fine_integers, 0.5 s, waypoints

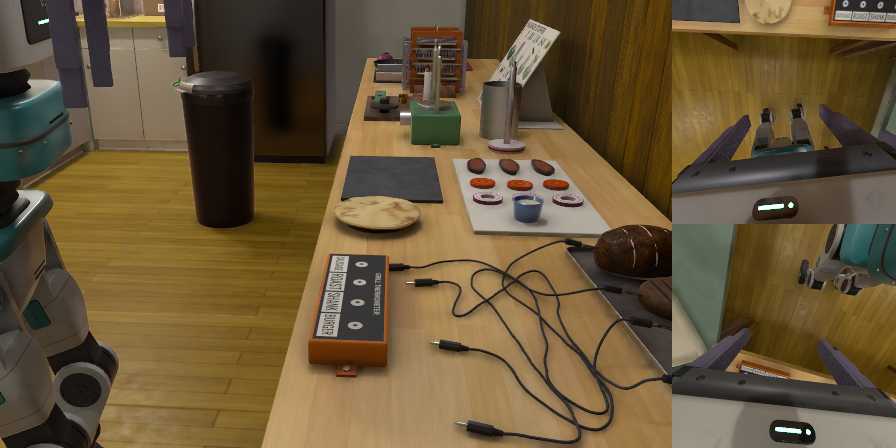R 283 -335 299, 0 0 -100, 0 100 0, 128. L 365 -62 318, 0 0 -100, 0 -100 0, 128. Base. Camera 495 -1172 438, 10 93 -36, 99 -10 0
28257,-33495,29944,-7,31387,-10,12800,36465,-6247,31850,31404,15,50,12800,0,0,0

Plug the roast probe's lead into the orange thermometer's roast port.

28518,-33533,29842,-3,31419,2,12800,36740,-6290,31747,31406,18,1,12800,10171,-614,-1226
